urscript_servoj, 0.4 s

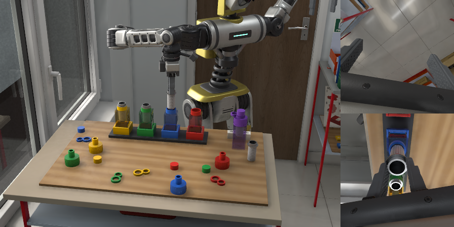R joints 84 109 -68 133 -77 101 -42, 232 -405 216, -1 0 -100, 93 -38 -1, 30. L joints 9 138 25 104 -33 104 -151, 277 294 455, 0 0 -100, 0 100 0, 110. Torso joints 476. Base. Camera 1627 -1169 847, -80 43 -42, 48 88 0
servoj([1.4671, 1.9054, -1.1788, 2.3208, -1.3367, 1.7672, -0.7383]) # right
rq_move(186) # right
servoj([0.1644, 2.4026, 0.4438, 1.8082, -0.5793, 1.8225, -2.6391]) # left
rq_move(0) # left
set_torso([0.476])
set_base([0.000, 0.000, 0.0000])

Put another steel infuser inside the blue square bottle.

servoj([1.3982, 1.9375, -1.2969, 2.3537, -1.4425, 1.6130, -0.7559]) # right
rq_move(194) # right
set_base([0.000, 0.000, 0.0003])
